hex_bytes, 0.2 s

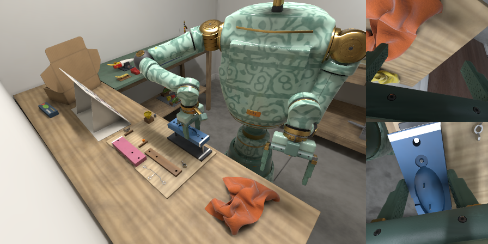R 1 567 641, 3 100 3, -69 4 -72, 58. L 276 534 387, -20 91 -37, 88 0 -48, 110. Base. Camera 677, -4 62 78, 100 7 0

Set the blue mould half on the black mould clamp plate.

8088028338138017FC8DF800800800800800800000800800800
